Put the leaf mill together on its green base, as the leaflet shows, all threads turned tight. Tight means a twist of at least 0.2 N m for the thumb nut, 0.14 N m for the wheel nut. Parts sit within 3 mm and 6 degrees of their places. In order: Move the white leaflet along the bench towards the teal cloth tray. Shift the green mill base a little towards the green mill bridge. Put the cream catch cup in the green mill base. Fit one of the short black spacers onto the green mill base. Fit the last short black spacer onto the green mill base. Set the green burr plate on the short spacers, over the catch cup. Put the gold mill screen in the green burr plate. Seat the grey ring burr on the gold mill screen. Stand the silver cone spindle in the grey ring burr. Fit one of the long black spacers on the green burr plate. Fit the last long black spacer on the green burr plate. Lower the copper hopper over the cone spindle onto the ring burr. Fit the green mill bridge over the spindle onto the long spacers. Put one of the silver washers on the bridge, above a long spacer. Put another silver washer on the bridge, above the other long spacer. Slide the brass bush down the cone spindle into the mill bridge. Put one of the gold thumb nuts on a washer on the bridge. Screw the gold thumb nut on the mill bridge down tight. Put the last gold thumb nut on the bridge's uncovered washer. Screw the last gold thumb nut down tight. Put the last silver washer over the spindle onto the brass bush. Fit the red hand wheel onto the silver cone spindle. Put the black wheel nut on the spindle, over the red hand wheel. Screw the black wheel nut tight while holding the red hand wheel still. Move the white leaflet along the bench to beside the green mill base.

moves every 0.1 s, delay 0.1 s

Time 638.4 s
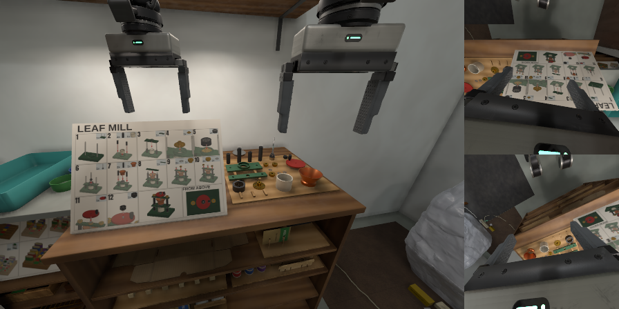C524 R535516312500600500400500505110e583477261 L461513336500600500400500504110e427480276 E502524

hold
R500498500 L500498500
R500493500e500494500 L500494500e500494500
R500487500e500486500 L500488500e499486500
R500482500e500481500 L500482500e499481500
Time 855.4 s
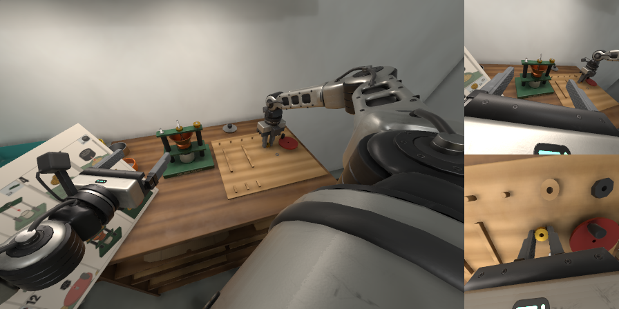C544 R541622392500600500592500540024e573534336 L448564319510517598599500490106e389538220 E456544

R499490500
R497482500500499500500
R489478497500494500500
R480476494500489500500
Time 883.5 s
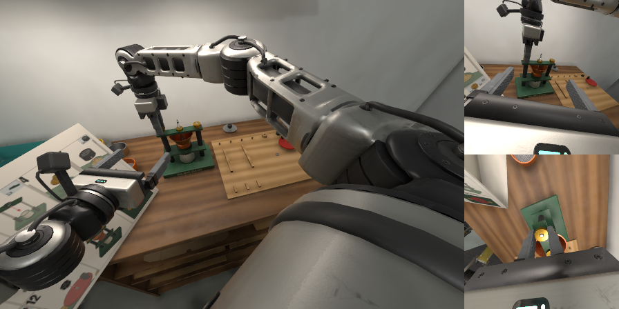C544 R438581364500600500495500600024e505523338 L448564319510517598599500490106e389538220 E456544

R500500500500552500500e499495499
R500500500500552500500
R500500500500551500500
R500500500500551500500
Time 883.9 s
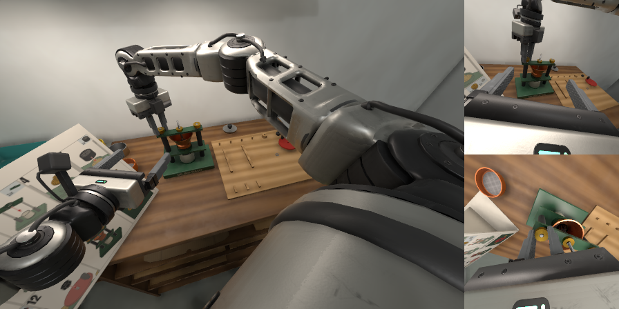C544 R438581364500600500574500567024e505522337 L448565319510517598599500490106e389538220 E456544

R500500500500552500500
R500500500500552500500
R500500500500552500500
R500500500500552500500
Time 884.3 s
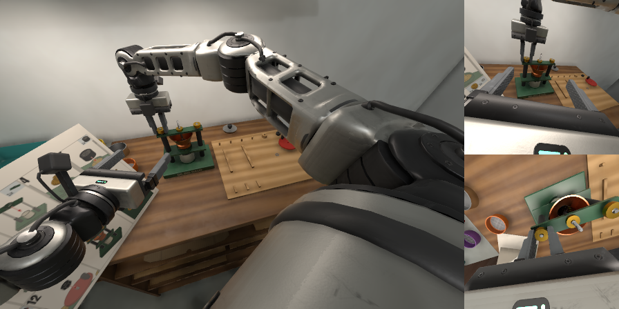C544 R438581364500600500600500505024e505521337 L448565319510517598599499490106e389538220 E456544

R500500500500551500500
R500500500500551500500
R500500500500552500500
R500500500500552500500
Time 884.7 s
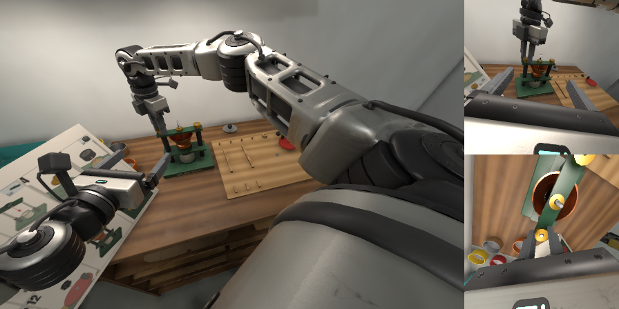C544 R438581364500600500574500433024e504521337 L448565319510517598599500490106e389538220 E456544

R500500500500551500500e499496499
R500500500500548500500
R500500500500530500500
R500500500500510500500
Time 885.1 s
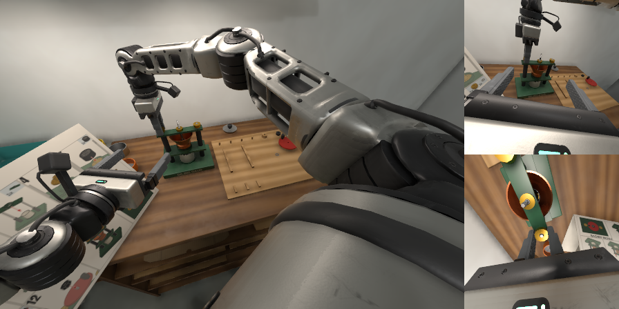C544 R438581364500600500507500400024e504519336 L448565319510517598599500490106e389538220 E456544

hold
hold
R500500500500500500510
hold
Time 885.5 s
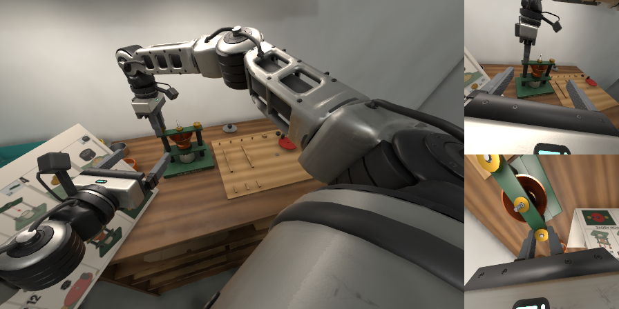C544 R438581364500600500498500400024e504519336 L448565319510517598599500490106e389538220 E456544

hold
hold
R500500500500488500500
R500500500500467500500
R500500501500454500500
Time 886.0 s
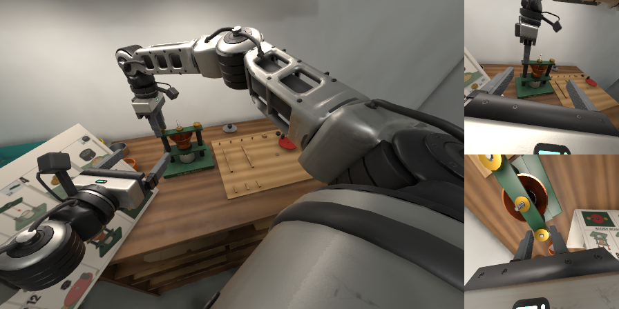C544 R438581364500600500505500400034e504519336 L448565319510517598599500490106e389538220 E456544

R500501501500450500500
R501501500500448500500
R501500500500448500500
R500500500500449500500
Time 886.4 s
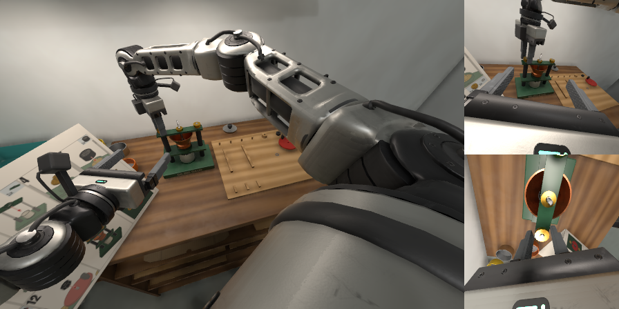C544 R438582364500600500571500430034e504521337 L448565319510517598599500490106e389538220 E456544

R500500500500449500500
R500500500500448500500
R500500500500448500500
R500500500500449500500
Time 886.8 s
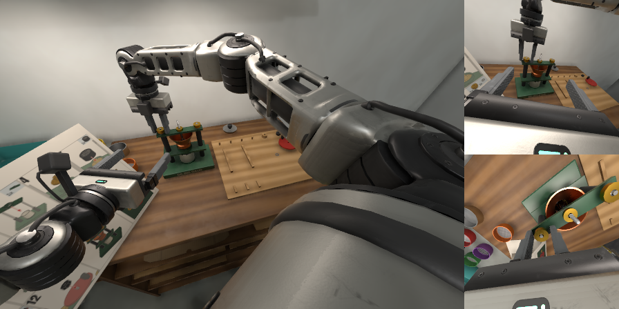C544 R438581364500600500600500501034e505522337 L448565319510517598599500490106e389538220 E456544

R500500500500449500500
R500500500500448500500e500499500
R500500500500448500500
R499500500500449500500
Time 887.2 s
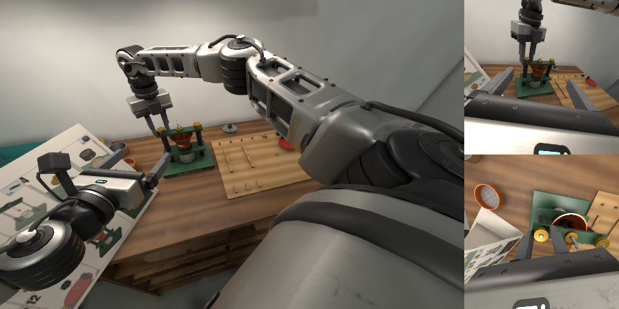C544 R438582364501600500570500571034e505522337 L448565319510517598599500490106e389538220 E456544

R500500500500449500500
R500500500500448500500
R500500500500448500500
R500500500500449500500
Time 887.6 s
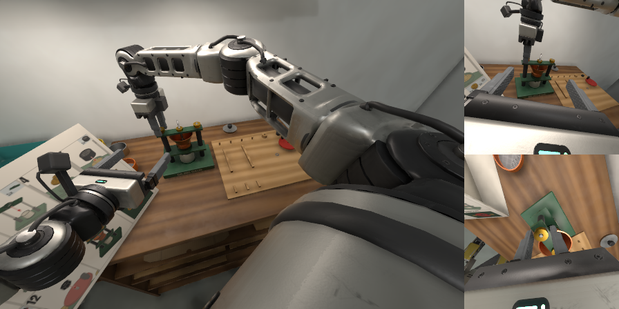C544 R438581364500600501499499600034e505523337 L448564319510517598599500490106e389538220 E456544

R500500500500449500500
R500500500499448500500
R500500499499448500500
R500500499500449500500
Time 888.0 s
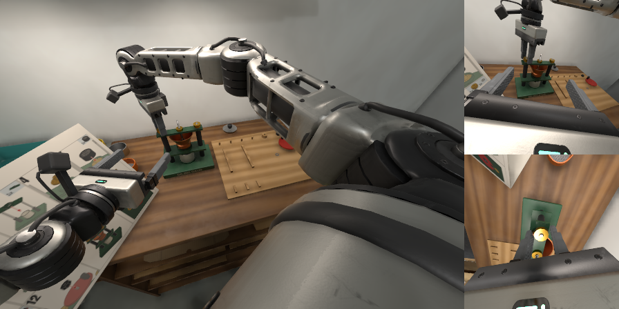C544 R438581364500600500429500570034e505524338 L448564319510517598599500490106e389538220 E456544

R500500500500449500500
R500500500500448500500
R500500500500448500500
R500500500500449500500
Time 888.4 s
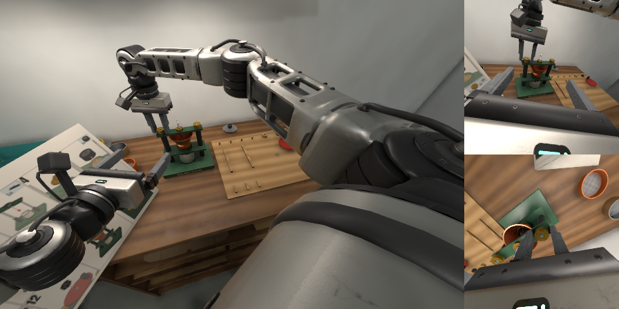C544 R438581364500600500400500499034e505525338 L448564319510517598599500490106e389538220 E456544

R500500500500449500500
R500500500500460500500
R500500500500481500500
hold
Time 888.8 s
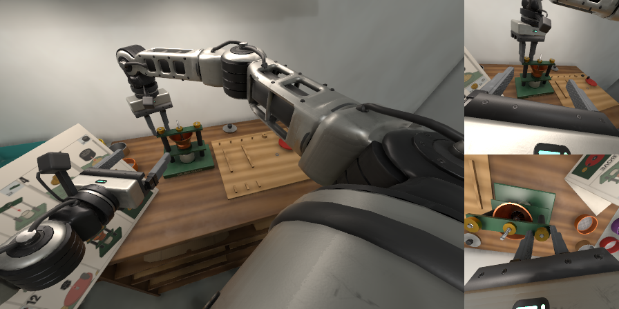C544 R438581364500600500427500431034e505526338 L448565319510517598599500490106e389538220 E456544

hold
R500500500500500500466
hold
hold
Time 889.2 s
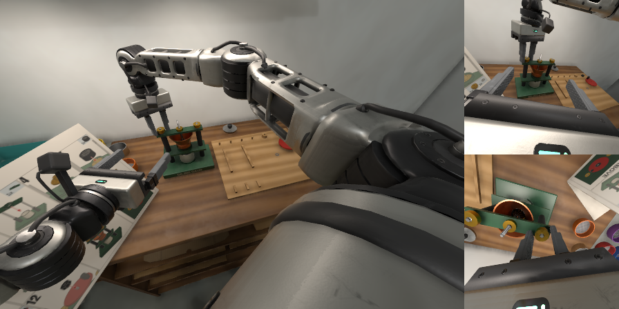C544 R438581364500600500428500430028e505526338 L448565319510517598599500490106e389538220 E456544

R500500501
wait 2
R500500501500522500500e499497500
R500500501500543500500
R500500501500549500500
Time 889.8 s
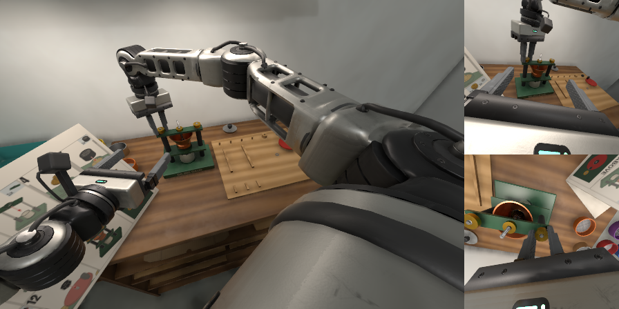C544 R438582364500600500415500448024e505525338 L448565319510517598599500490106e389538220 E456544

R500500501500550500500
R500500501500550500500
R500500501500550500500
R500500501500551500500
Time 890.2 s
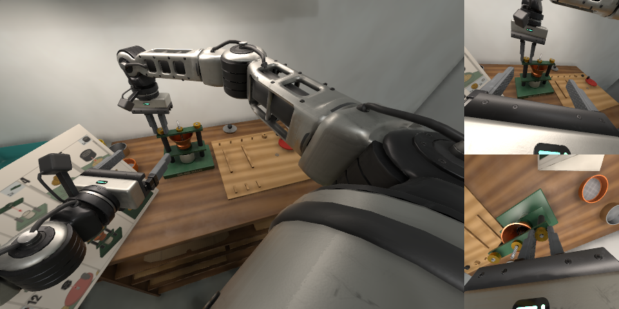C544 R438582364500600500401500511024e505525338 L448565319510517598599500490106e389538220 E456544

R500500501500551500500
R500500501500550500500e499494499
R500501501500550500500
R500501501500550500500
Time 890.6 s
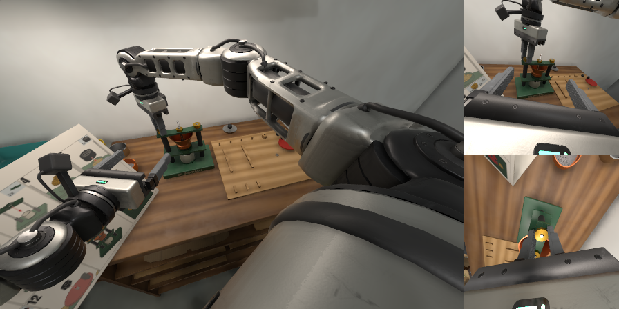C544 R438582364500600500435500576024e505524338 L448565319510517598599500490106e389538220 E456544

R500501501500550500500
R500501501500550500500
R500501500500550500500
R501501500500550500500
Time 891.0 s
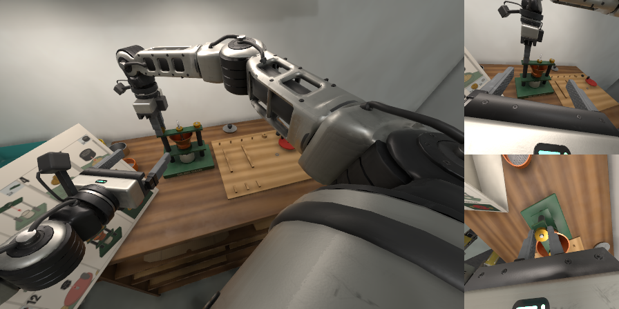C544 R438581364500600500505500600024e505523337 L448564319510517598599500490106e389538220 E456544

R500501500500550500500
R500501500500550500500
R500501500500550500500
R500501500500550500500
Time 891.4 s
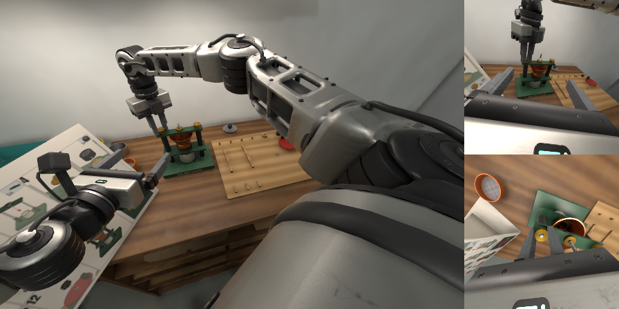C544 R438582364500600501579500561024e505522337 L448564319510517598599500490106e389538220 E456544

R500501500500546500500
R500501500500528500500
R500501500500510500500
hold
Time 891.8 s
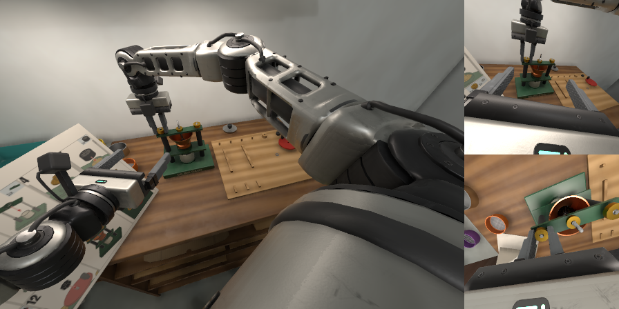C544 R438582364500600500599500514024e505522337 L448565319510517598599500490106e389538220 E456544

hold
R500501500500517500500
R500501500500535500500
R500501500500541500500
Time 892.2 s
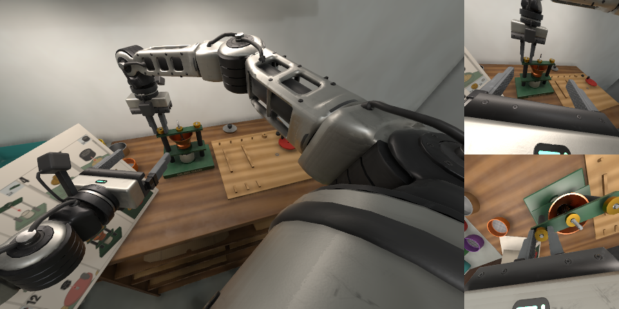C544 R438582364500600500600500493024e505522337 L448565319510517598599500490106e389538220 E456544

R500500500500542500500
R500500500500542500500
R500500500500542500500e500496499
R500500500500542500500
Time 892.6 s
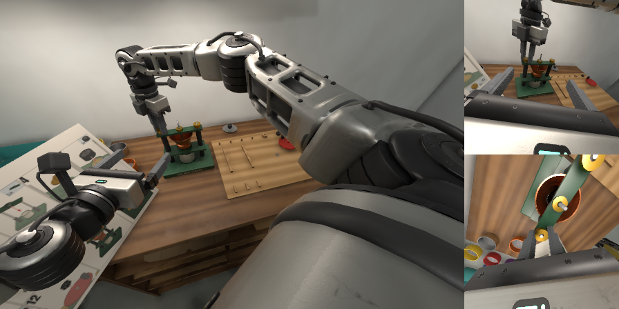C544 R438582364501600500581500442024e504521337 L448565319510517598599500490106e389538220 E456544

R500500500500541500500
R500500500500536500500
R500500500500529500500
R500500500500517500500
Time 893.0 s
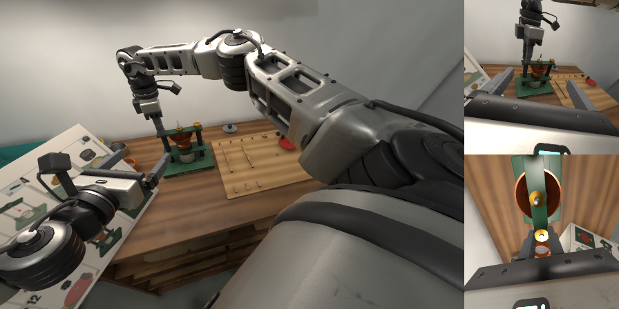C544 R438582364501600500535500406024e504520337 L448565319510517598599500490106e389538220 E456544

hold
hold
R500500500500502500512
hold
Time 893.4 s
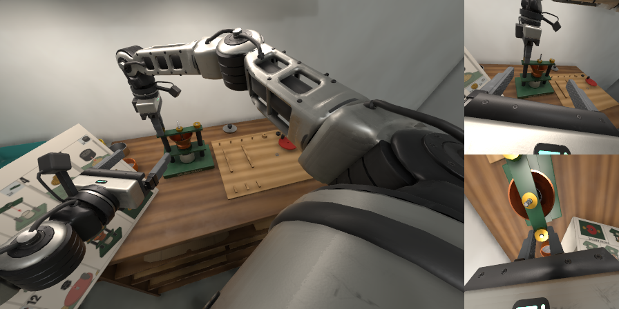C544 R438582364500600500522500402026e504520337 L448565319510517598599500490106e389538220 E456544

hold
hold
R500500500500497500500
R500500500500482500500
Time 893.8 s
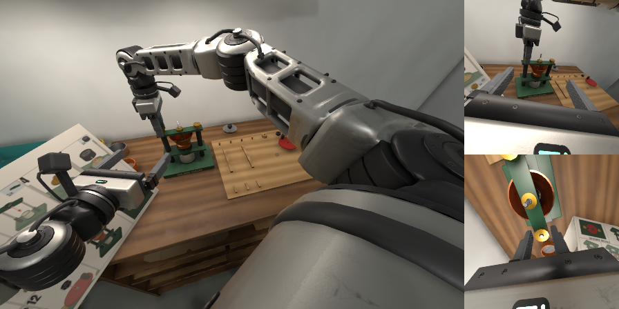C544 R438582364500600500521500402036e504520337 L448565319510517598599500490106e389538220 E456544

R500500500500467500500
R500501500500460500500
R500501500500458500500
R500500500500458500500
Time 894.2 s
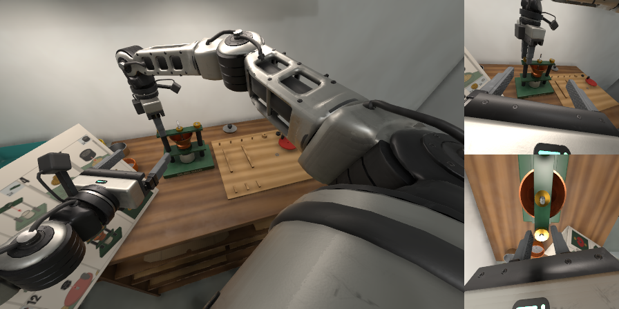C544 R438582364500600500559500419036e504521337 L448565319510517598599500490106e389538220 E456544

R500499500500458500500
R500500500500458500500
R500499499500461500500
R500492494500476500500
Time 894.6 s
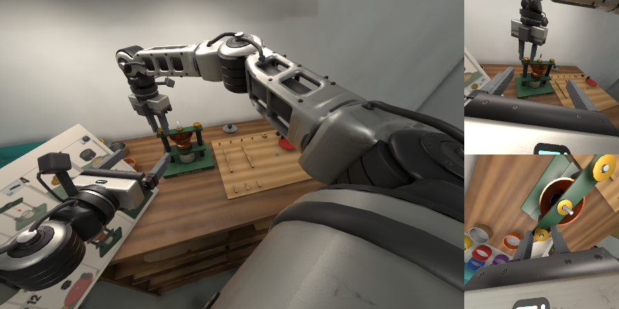C544 R438582364500600500596500471036e505522337 L448565319510517598599500490106e389538220 E456544

R502485489500492500500
R510482489500498500500e517484504
R520482492500499500492
R534486498499499500500
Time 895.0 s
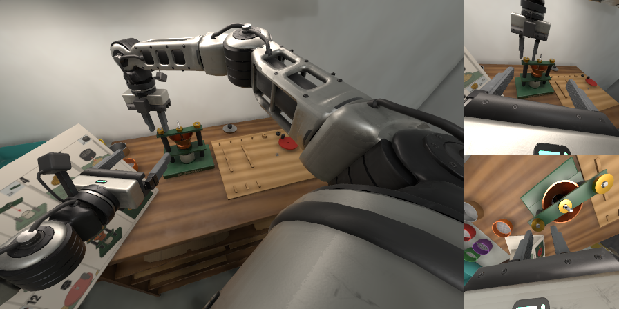C544 R440576361500600500600500493036e509518338 L448565319510517598599499490106e389538220 E456544

R544491505499498500500
R549495508500497500500
R550499509500497500500
R549503509499497500500
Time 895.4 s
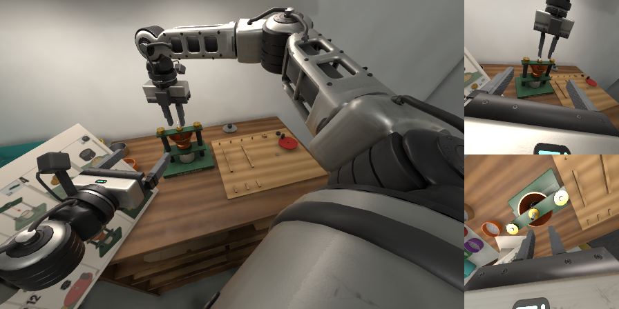C544 R458572362500600500600500496028e527514343 L448564319510517598599500490106e389538220 E456544

R548507509499497499500
R547512508500497499500
R546517508500497500500
R545521508500497500500
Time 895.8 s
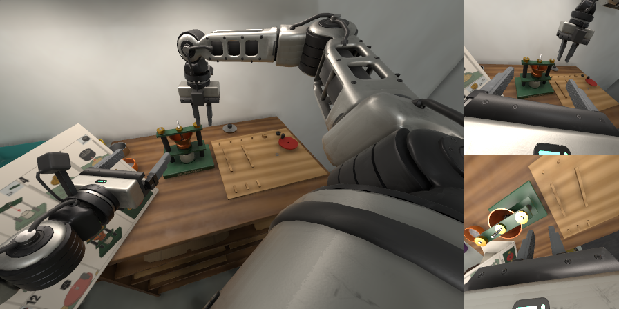C544 R482576366500600500600500501028e553518343 L448564319510517598599499490106e389538220 E456544

R545524508500498499500
R545525508500498499500
R544525508500497500500
R545525507500497500500
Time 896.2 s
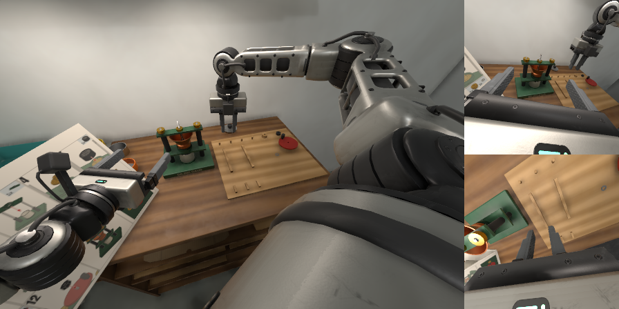C544 R499585369500600500600500504028e565523340 L448564319510517598599499490106e389538220 E456544

R545525508500497500500
R544525508
R544525508500498500500
R545525508500497500500
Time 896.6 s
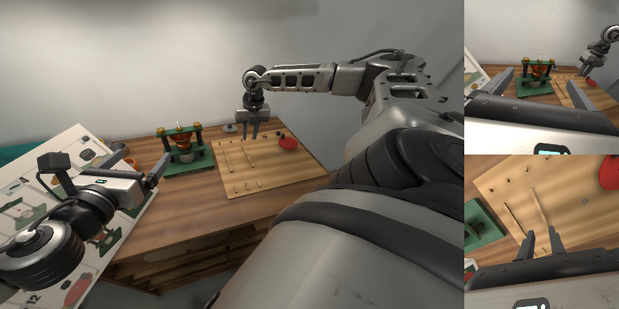C544 R519596372500600500600500508028e578528333 L448564319510517598599500490106e389538220 E456544

R545525508500497499500
R544525508500497499500
R542524507500498500500
R535519506500498500500
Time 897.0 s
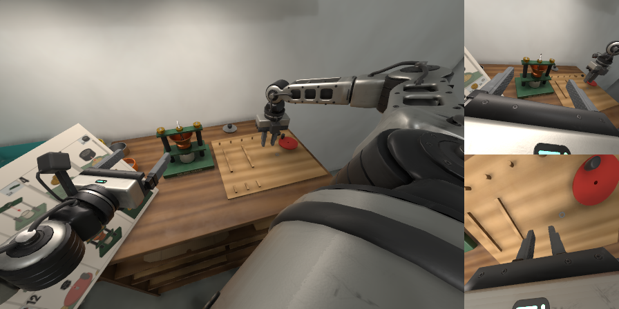C544 R538607376500600500599500513028e587531327 L448564319510517598599500490106e389538220 E456544

R525513504
R513507502
hold
hold
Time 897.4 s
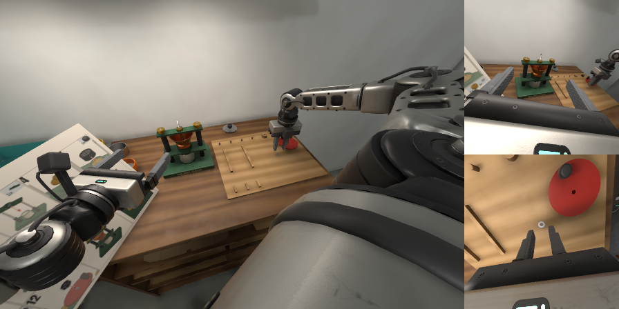C544 R550613378500600500599500515028e590532324 L448564319510517598599500490106e389538220 E456544

hold
hold
R499505501
R499511501
R499517500
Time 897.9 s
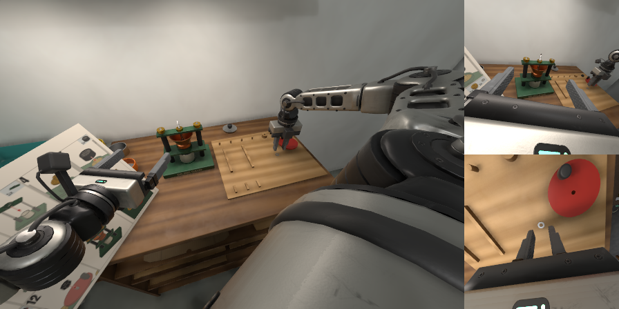C544 R550614378500600500599500515028e590532324 L448564319510517598599500490106e389538220 E456544

R499520500
R500516500
R500510500
hold
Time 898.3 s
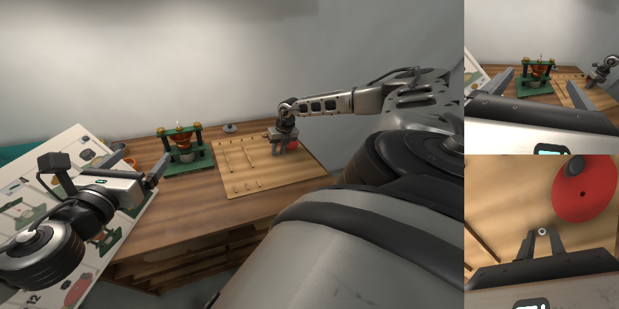C544 R550622378500600500599500515028e587533327 L448565319510517598599500490106e389538220 E456544

hold
hold
R500502500500499500472
hold
R500502500500500500500
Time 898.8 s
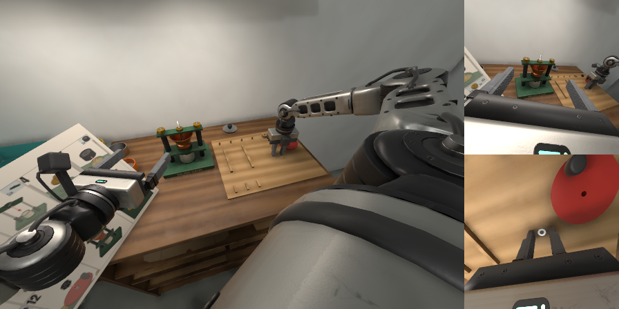C544 R550622378500600500599500515026e587533327 L448564319510517598599500490106e389538220 E456544

hold
R500497500
R498488500
R489477499500498500500
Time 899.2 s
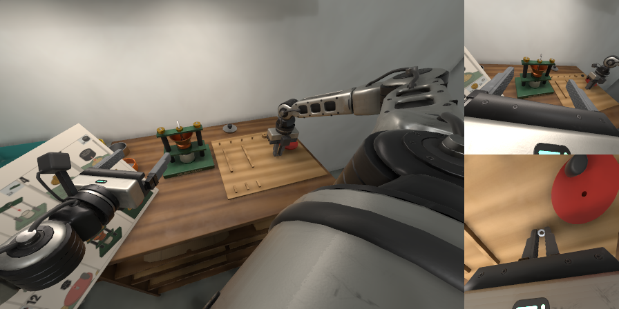C544 R550622378500600500599500515014e587533327 L448565319510517598599500490106e389538220 E456544

R476471497500494500500
R465470497500491500500
R458471497500490500500
R457471496500489500500
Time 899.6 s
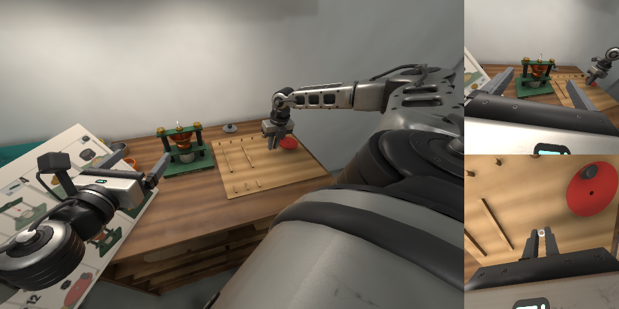C544 R540610377500600500597500523014e587532327 L448564319510517598599500490106e389538220 E456544

R456471495500489500500e479490515 Le500500501
R455471495500489500500
R455470496500489500500
R456472496499489500500
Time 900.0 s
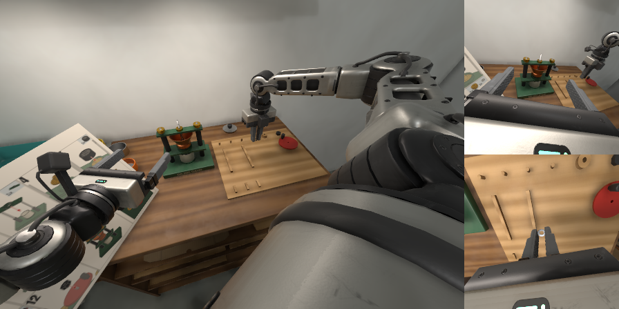C544 R518596375500600501591500541014e575527335 L448564319510517598599500490106e389538220 E456544

R456471496499489500500
R455471496500489500500
R455472496500489500500
R455474495500489500500
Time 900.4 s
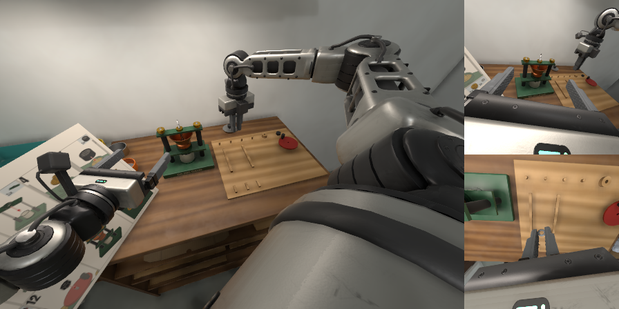C544 R501584373500600500584500554014e564523340 L448564319510517598599500490106e389538220 E456544

R454477495500489501500
R452479496500489501500
R451482495500488500500
R450485495501488500500
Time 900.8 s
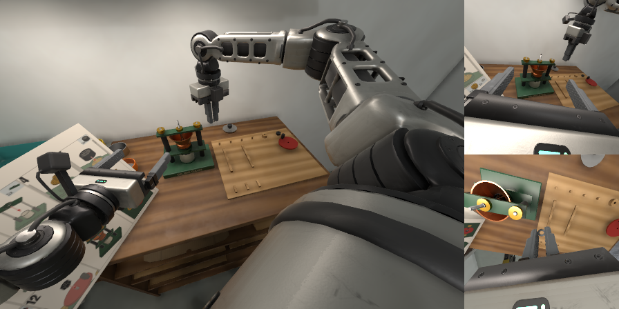C544 R480574371500600500574500568014e547518344 L448564319510517598599500490106e389538220 E456544

R449488495500488500500
R455491496500489500500
R465494497501491501500
R478496498501494501500
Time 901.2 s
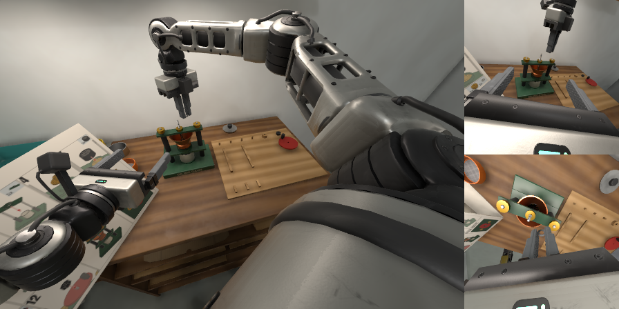C544 R459568369501600500560500580014e526515343 L448564319510517598599499490106e389538220 E456544

hold
R499500500
hold
R500500500
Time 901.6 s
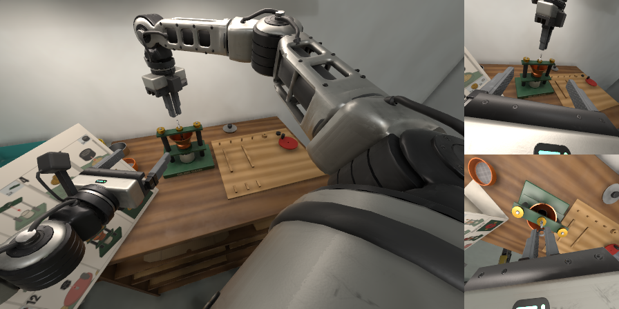C544 R453567369500600500556500583014e520515342 L448564319510517598599500490106e389538220 E456544

R500504500
R499511501
R499514502
R500511501e499502501
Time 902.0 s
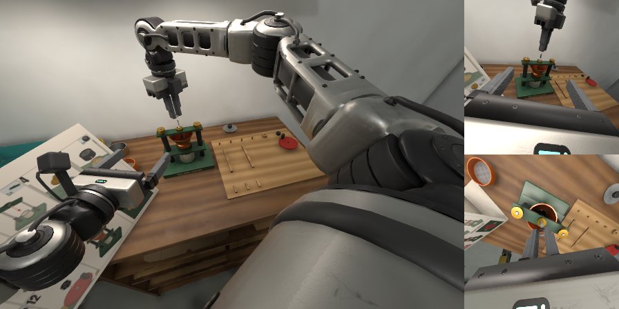C544 R453569369500600500556500583014e520516342 L448564319510517598599500490106e389538220 E456544

R500507500e500499500
R500504500
R500503500
hold
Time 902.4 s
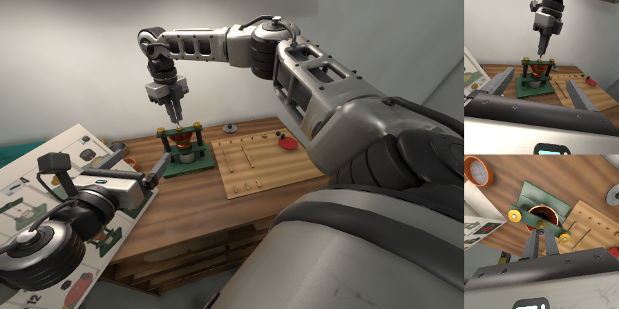C544 R453573369500600500556500583014e520517342 L448565319510517598599500490106e389538220 E456544

hold
hold
R500504500501500502500
R501508500502500504500
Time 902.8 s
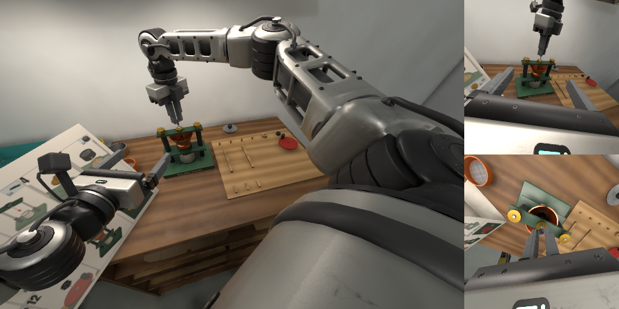C544 R453574369499600501556500583014e521517342 L448565319510517598599499490106e389538220 E456544

R501512499504500506500
R501514499505500507500
R500511499503500505500
R500507500
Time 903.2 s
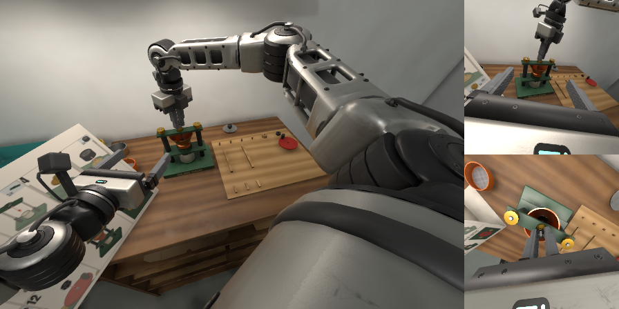C544 R453579369491599506556500583014e526519344 L448565319510517598599500490106e389538220 E456544

hold
R499502500
R498501501
R497501501
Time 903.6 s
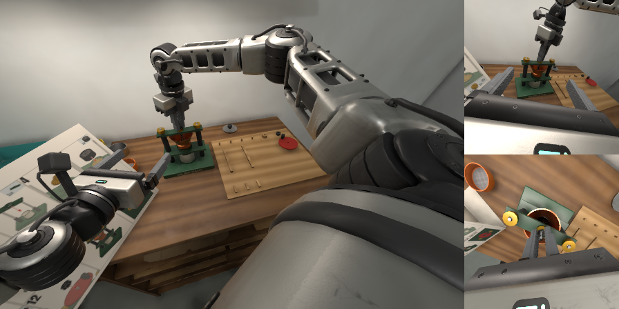C544 R453580369490599507556500583014e527520344 L448565319510517598599500490106e389538220 E456544

R498501501499500499500
R499501501499500498500
R500502501498500497500
R501502501497500496500
